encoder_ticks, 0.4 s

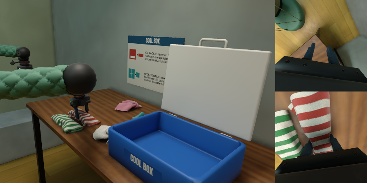R joints 112 63 -121 127 -96 73 -17, 627 -304 29, 12 -1 -99, 98 -16 12, 53. L joints 114 64 -105 134 102 -88 9, 546 262 158, 0 0 -100, 86 50 0, 41. Torso joints 532. Camera -76 -1317 525, 74 61 -27, 64 -77 3
3322,2762,672,3495,960,2873,1851,53,3343,2775,856,3572,3206,1047,2146,41,532

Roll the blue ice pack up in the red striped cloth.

3317,2753,674,3474,1036,2893,1819,43,3343,2775,856,3572,3206,1047,2146,41,532
